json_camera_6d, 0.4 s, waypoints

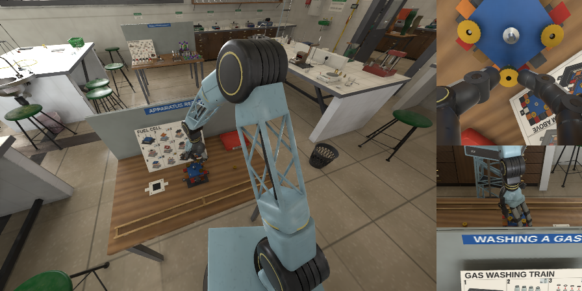R -130 90 929, 0 69 73, -91 -31 28, 19, tips 0 -23 175, 30 99 174, 0 19 178, -30 102 173. Camera 1643, 0 -69 -73
{"arm": {"position": [-0.130, 0.090, 0.929], "rotation": [-0.418, 0.661, -0.623, -0.908, -0.307, 0.285], "gripper": 0.019, "thumb": [0.000, -0.023, 0.175], "index": [0.030, 0.099, 0.174], "middle": [0.000, 0.019, 0.178], "ring": [-0.030, 0.102, 0.173]}}

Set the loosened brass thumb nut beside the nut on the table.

{"arm": {"position": [-0.124, 0.088, 0.927], "rotation": [-0.446, 0.651, -0.615, -0.895, -0.326, 0.304], "gripper": 0.004, "thumb": [0.000, -0.015, 0.173], "index": [0.030, 0.094, 0.176], "middle": [0.000, 0.007, 0.173], "ring": [-0.030, 0.098, 0.175]}}
